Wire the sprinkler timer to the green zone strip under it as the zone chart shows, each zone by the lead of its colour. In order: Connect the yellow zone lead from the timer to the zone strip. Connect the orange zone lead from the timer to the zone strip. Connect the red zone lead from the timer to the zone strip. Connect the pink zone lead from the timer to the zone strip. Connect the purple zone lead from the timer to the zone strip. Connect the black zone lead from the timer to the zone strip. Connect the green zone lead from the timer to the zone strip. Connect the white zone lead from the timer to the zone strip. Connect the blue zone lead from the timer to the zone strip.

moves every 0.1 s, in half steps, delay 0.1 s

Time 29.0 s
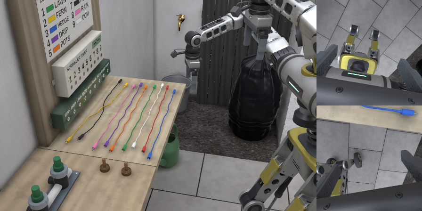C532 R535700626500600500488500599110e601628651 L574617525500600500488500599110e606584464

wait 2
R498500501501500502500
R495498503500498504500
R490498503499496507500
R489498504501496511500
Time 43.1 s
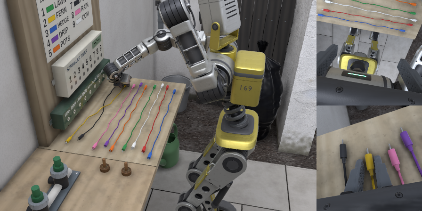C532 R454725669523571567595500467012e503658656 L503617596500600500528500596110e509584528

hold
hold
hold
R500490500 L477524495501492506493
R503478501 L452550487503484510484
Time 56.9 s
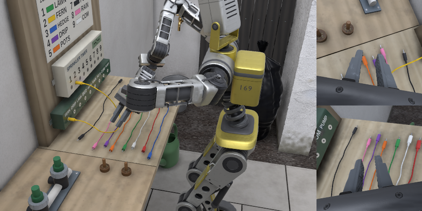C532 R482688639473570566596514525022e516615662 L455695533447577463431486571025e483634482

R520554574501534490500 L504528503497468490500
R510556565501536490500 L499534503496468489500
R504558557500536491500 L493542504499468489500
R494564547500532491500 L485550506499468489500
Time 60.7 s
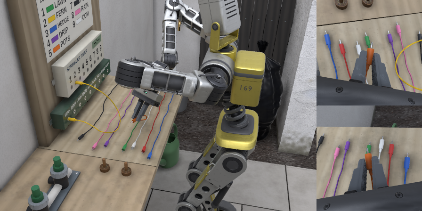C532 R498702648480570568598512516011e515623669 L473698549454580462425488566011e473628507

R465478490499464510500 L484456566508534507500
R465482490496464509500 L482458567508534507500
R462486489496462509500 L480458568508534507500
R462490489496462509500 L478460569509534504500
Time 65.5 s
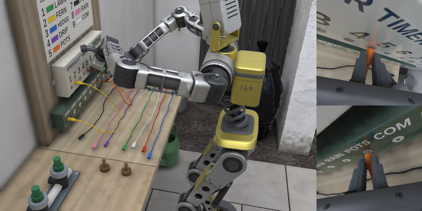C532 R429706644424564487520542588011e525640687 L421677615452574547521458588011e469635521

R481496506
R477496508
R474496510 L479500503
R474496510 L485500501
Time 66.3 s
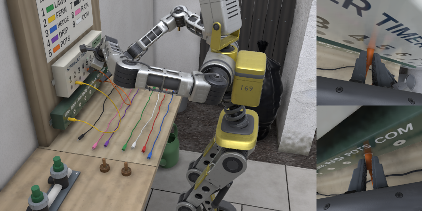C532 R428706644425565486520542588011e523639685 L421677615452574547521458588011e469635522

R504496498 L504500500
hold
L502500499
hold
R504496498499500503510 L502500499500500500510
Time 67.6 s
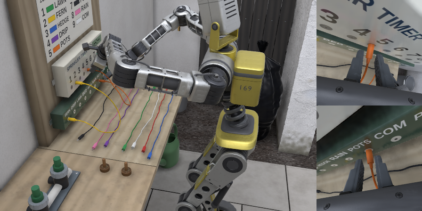C532 R433701645423563488521542588021e529638690 L425673612450573546520458589021e470632517

R592460514507526496500 L577460444492470502500
R595470514509530495500 L585474442490466503500
R592480514509534495500e524478507 L583490439490464503500
R587486514509536495500 L577502437489464501500
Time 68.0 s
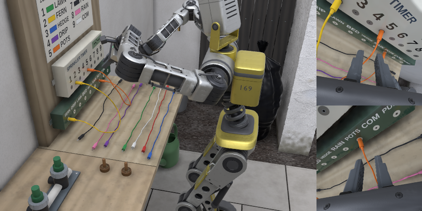C532 R453692647424565506538537585021e540633695 L441664600440574531502463593021e474622511

R580492513509536495500 L571512434489464501500e517464507
R576496513508534493500 L566520432489464501500
R570500516507534492500 L557528430488462500500
R564504517507536492500 L550532429487462498500
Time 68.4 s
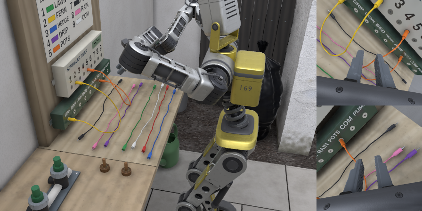C532 R471690650431566528560531574021e541629695 L457666586433574509478469593021e478615511

R559508516507536492500 L546536429489464497500
R556510515507536492500 L543540429490464499500e507484512
R554510516506534490500 L539544426489464497500e518470515
R551512518506534490503 L536546428489464497503e514476517
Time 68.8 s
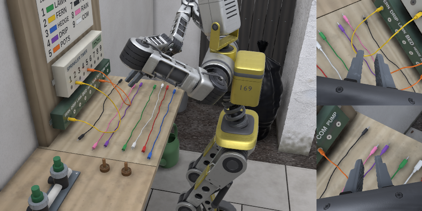C532 R484691653445568548579524557021e535628691 L467673570435574485453476585021e479613514

R548514517504534491500e473498480 L532548430489464497500e511482519
R544514514504534491500e476490477 L529548432490464494500e504492516
R543518515504536491500e477484474 L528550435490464494500e492510511
R540522515503536489500e478486476 L525552438490464494500
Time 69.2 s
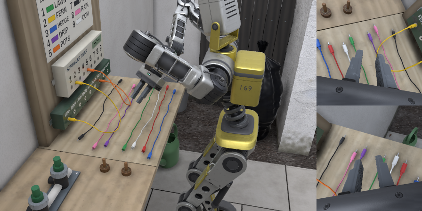C532 R495694657464569562592516535024e530627687 L474684555444574462431484571024e481608517

R536524512501534490500e480500484 L523554442492464493500
R534528511500534491500 L521554447492464493500
R531536511501534490500 L516558455492464493500
R525544509500534488500 L514562463493464492500
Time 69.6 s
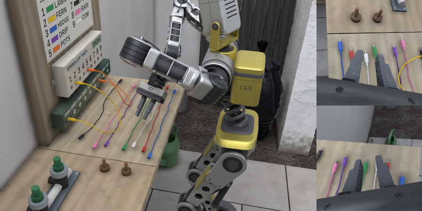C532 R504699660487570570599509510024e526627683 L479695542460572444414492550024e477615518

R519554506499534489500 L511570471493466492500
R516564505498530492500 L507574480494470494500
R511564503499520494500 L503568489497480495500
R504552500498512496500 L503554496499488498500
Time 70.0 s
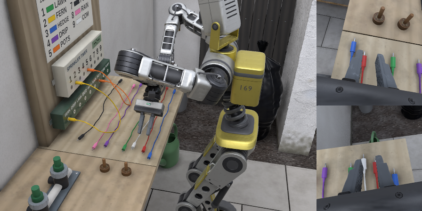C532 R508711661510570570599502485024e521636682 L481710535480571432404499526024e471627520

R502530499 L502530499
L500510500
hold
hold
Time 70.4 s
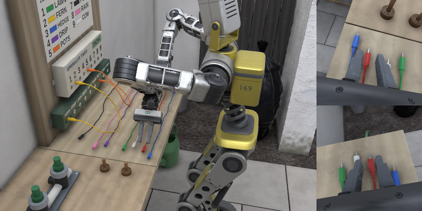C532 R509718662515571569598500479024e519641682 L482718534485570431402499521024e470633521

R499520498500500500497 L498520501501500497497
R500538500500502500500 L498538501
R498536501 L500536500
R498524501 L500524500
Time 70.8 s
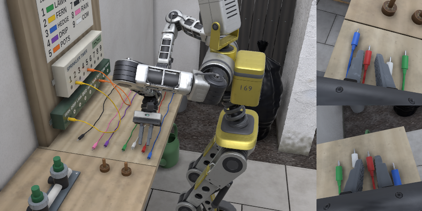C532 R509722661515571569598500479021e518644681 L482722534486571431402501521021e469636522

L502512499e497514495
L500504500
hold
R502500499500500500479 L500500500500500500479
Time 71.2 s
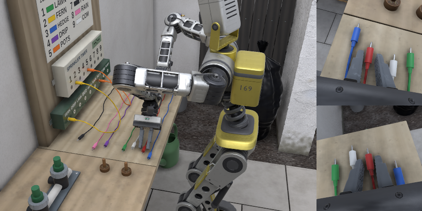C532 R509725661515571569598500478021e517646680 L482725534485571431402501521021e468639522

hold
hold
hold
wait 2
R495472491499492503500 L499468510502508504500
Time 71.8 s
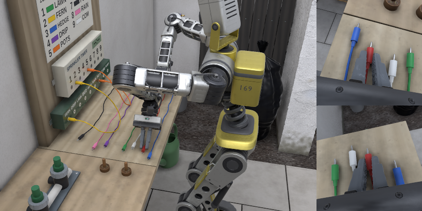C532 R509725661515571569598500478011e517646680 L482725534485571431402501521012e468639522

R488442482501482506500e499458489 L496438523503518505500
R481428474502474508500e497446486 L494424535502528508500
R474430469502470508500e497450486 L490426540502532508500
R468438467500468509500e499454485 L485430543503534510500
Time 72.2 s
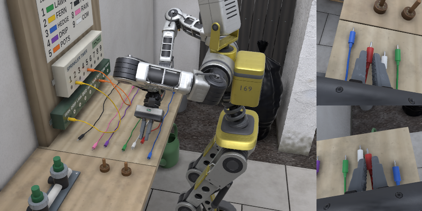C532 R506715658504571571599504491011e517638679 L481715539474571435406496533012e470631524

R468444467500466509500e500442475 L483436544503536510500
R467448468499466510500e505432472 L481440545505536509500
R467452468499466510500 L478444544508536510500
R465456469499466510500 L477448545508536510500
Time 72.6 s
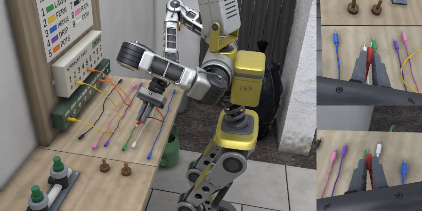C532 R499702651481570568598511516011e517626674 L477700548453571447418489557012e474620526

R463458470498466508500 L478450546507534508500
R463460470496468509500 L476452547508534507500
R463462470496468509500 L473454547508536507500
R460462469496468509500 L471456548508536507500
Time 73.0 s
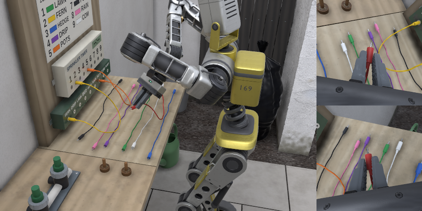C532 R492693644460570559590518540011e521619673 L472689559437570466437480575012e478612523

R458462468496468509500 L470456549510536506500
R456464469495468507500 L468458550510536506500
R456466469495468507500e522500524 L465458549509536504500
R454466470493468508500 L462460551511534503500
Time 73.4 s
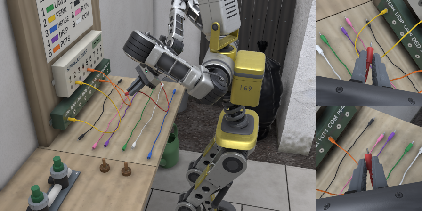C532 R482685637443568545576525560011e525615676 L466679569428568489461473588012e481609516

R451468470492468507500 L458462553511534503500e507502458
R448468471494468506500 L452466554511536503500e503508460
R446470472494468506500 L447466554512536500500e500516459
R441470475492466507500 L437468555512536500500e496524463
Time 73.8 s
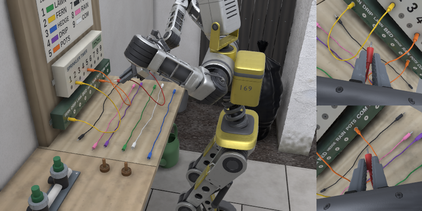C532 R472677630430567526559531575011e530616681 L456671581427566514486465593012e483609507

R436472478491466505500 L428470555512536500500e493528474
R432476485490466503500 L417478552509532500500
R429478491490468503500 L410490547509528500500
R424482503493472504500 L415516537507522501500
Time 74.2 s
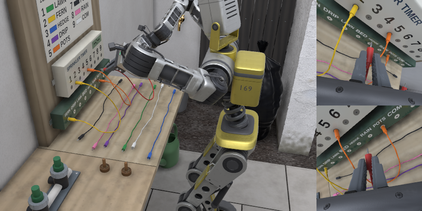C532 R458671626424565504537538585011e533619685 L441664593434565537510458590012e481615501

R424486507495478503500 L430544527506516499500
R438492507496488502500 L459572516
R455498502e482500487 L485588506500502500500e479540512
R467500493e480496484 L500594500e482542510
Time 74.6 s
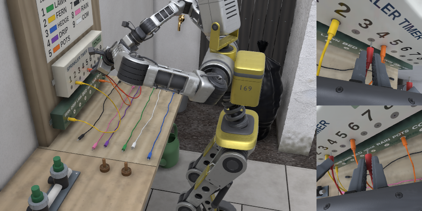C532 R442668627424564489522542588011e532623686 L426672599439563548521454586012e476624503

R469502489e479500482 L503594501e481550508
R469516489e477508483 L503596501e481556508
R471528493e476514486 L500592500e484556509
R477538496e479520491 L500576500e489548506
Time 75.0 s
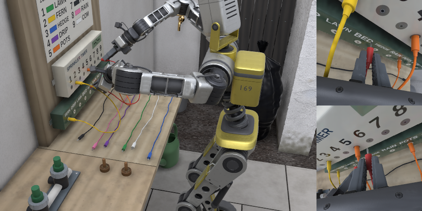C532 R435670625424564488522542588011e527623682 L426693599439563548521454587012e472635506

R486540499e484520495 L502556499e493536504
R494526501 L502530499
R498508501 L500510500
hold
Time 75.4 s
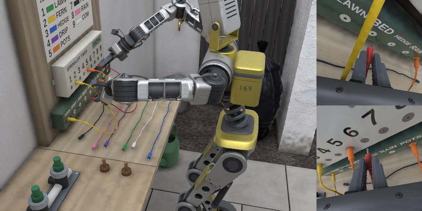C532 R431677625424564489522542588011e523627681 L426706599439563548521454586012e470643507

hold
hold
hold
hold
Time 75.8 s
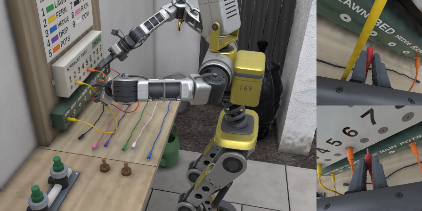C532 R431677625424564489522542588011e523627681 L426706599439563548521454587012e470643507

hold
hold
hold
hold
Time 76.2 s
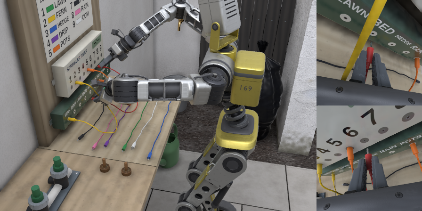C532 R431677625424564489522542588011e523627681 L426706599439563548521454587012e470643507

hold
hold
hold
hold
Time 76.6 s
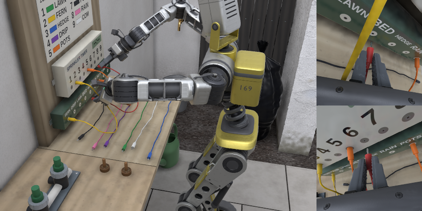C532 R431677625424564489522542588011e523627681 L426706599439563548521454587012e470643507

R493500499500498500500 L492500502500502500500
R484500500500496500500 L485502506
R482500501 L481502506500502500500
R483500502 L482500505
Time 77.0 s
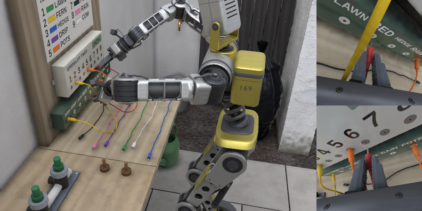C532 R430677625424564487521542588011e522627680 L424706600439563548522454586012e470643508

R484498504 L486498503
R486500503 L486500503
R488500502 L486500503
R489500504 L486498503
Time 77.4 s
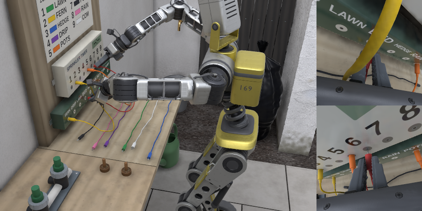C532 R426677625424564487521542588011e521628679 L421706600440563548522455586012e469643509

R490500503
hold
hold
hold
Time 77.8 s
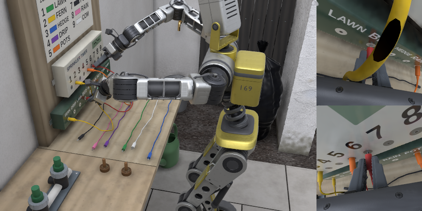C532 R425677626424564487521542588011e520628678 L419706601440563549522455586012e469643510

R495500503 L488498502
R492498502 L481498503
R489498504 L475496504
R485498506 L471496505
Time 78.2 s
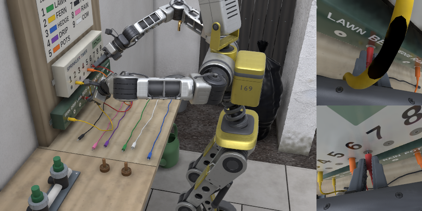C532 R425677626425564487521542588011e520628678 L418706601440564549522454586012e469643510

R482498505499500503500
R479498507
R475498509 L481498503
R477498508 L488498502
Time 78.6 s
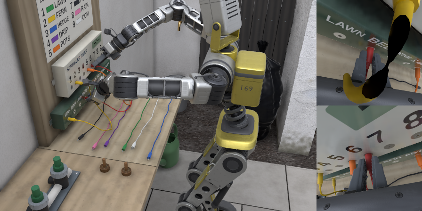C532 R423677626425565486521542588011e520628678 L418706601441565549522455586012e469642511

R475498509
hold
hold
R490498503 L496498502
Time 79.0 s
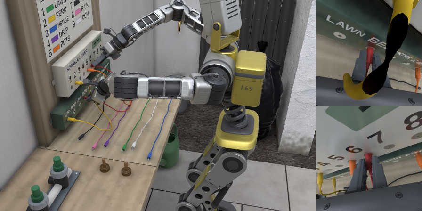C532 R423677626425565486520542588011e519629678 L418706601440564548522455586012e469642511

R501498497 L503498501
R503498496
R503496496 L503498501
hold
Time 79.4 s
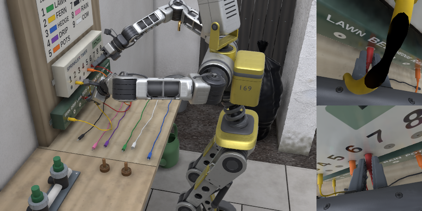C532 R423677626424564487521542588011e520628678 L418706601440563548522455586012e469643510

hold
R503496496501498502510 L503500501503502501510
hold
L502500499500500500500
hold
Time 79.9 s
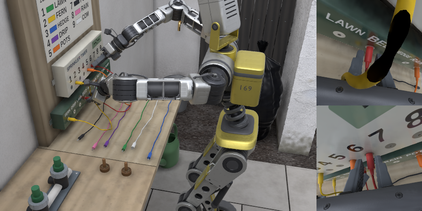C532 R424676625424563487520542588021e520628678 L418706601440563550523454586022e469643510

R514492504499502498500 L510490492
R538472507499504498500 L528472476499498498500e510474472
R562456509501508497500e541462521 L549454460496492497500e516460462
R582452512503514494500 L566448450493486495500e520452462
